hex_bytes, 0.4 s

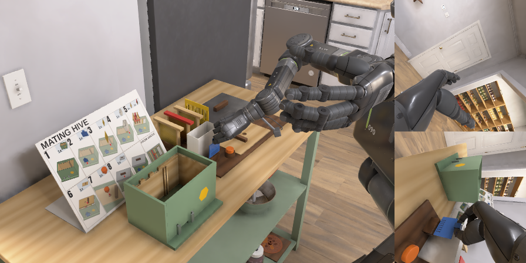R 68 767 1170, -55 71 44, -63 0 -78, 1, tips 15 35 124, 16 59 125, 6 44 67, -10 40 59, -21 40 54. L 131 220 496, -97 -16 20, 23 -16 96, 96, tips 15 12 123, 21 -106 124, 4 -106 125, -13 -107 122, -28 -104 102. Camera 889, 0 53 85, 100 0 0

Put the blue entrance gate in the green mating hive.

A0BA8A54C8238287DDFFF8008008008008008008018017DB7FA80A7F37FA8107E27FB7F6809800800800000800800800800800800800800800800800800800800800
